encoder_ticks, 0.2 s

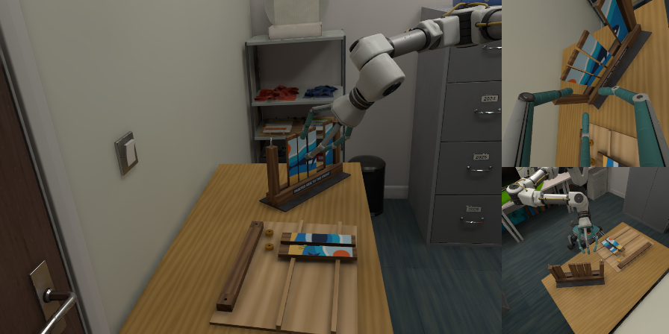R joints 58 84 -61 118 -141 78 87, 539 -515 188, 51 -47 -72, -48 54 -70, 59, tips 0 -36 200, 31 19 200, -31 18 199. Torso joints 317. Base. Camera 679 574 595, 3 -92 -38, -100 0 -8
2706,2998,1355,3394,446,2935,3039,59,0,-36,200,31,19,200,-31,18,199,317,0,0,2048

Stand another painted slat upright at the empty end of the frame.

2734,2926,1325,3386,486,2956,3067,59,0,-35,200,31,19,200,-31,18,199,317,0,0,2048
